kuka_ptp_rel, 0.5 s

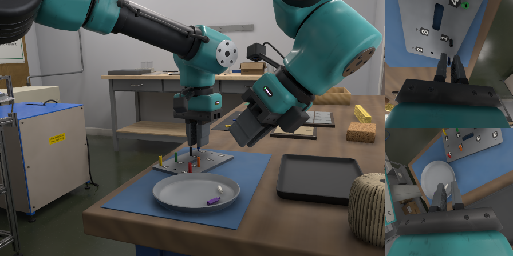R joints -7 51 70 26 66 95, 709 -92 95, -13 67 -73, 97 -6 -23, 14. L joints -14 70 46 -21 71 -151, 828 92 33, 0 0 -100, -13 99 0, 13. Camera 249 -349 224, 77 60 -22, 62 -79 -2

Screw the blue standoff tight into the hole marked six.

R: GRIP(13.3)
L: PTP_REL {A1 -0.04, A2 0.25, A3 -0.46, A4 -0.12, A5 0.52, A6 56.75}
